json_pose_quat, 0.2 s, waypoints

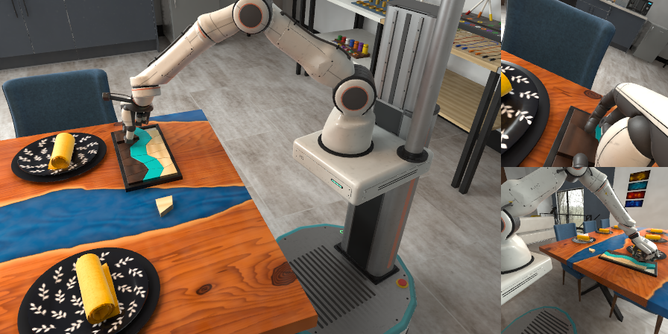R 584 -567 30, 25 -6 -97, -23 -97 0, 23, tips 24 36 155, 24 96 157, 9 64 89, -14 61 79, -31 59 72. Base. Camera 897 762 798, -44 -69 -57, -84 54 0
{"arm": {"position": [0.584, -0.567, 0.030], "rotation": [0.017, 0.985, -0.117, 0.129], "gripper": 0.023, "thumb": [0.024, 0.036, 0.155], "index": [0.024, 0.096, 0.157], "middle": [0.009, 0.064, 0.089], "ring": [-0.014, 0.061, 0.079], "little": [-0.031, 0.059, 0.072]}, "base": [0.000, 0.000, 0.000]}

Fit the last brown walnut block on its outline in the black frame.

{"arm": {"position": [0.583, -0.568, 0.029], "gripper": 0.007, "thumb": [0.024, 0.044, 0.152], "index": [0.025, 0.089, 0.154], "middle": [0.009, 0.062, 0.090], "ring": [-0.015, 0.061, 0.080], "little": [-0.030, 0.058, 0.073]}, "base": [0.000, 0.000, -0.001]}
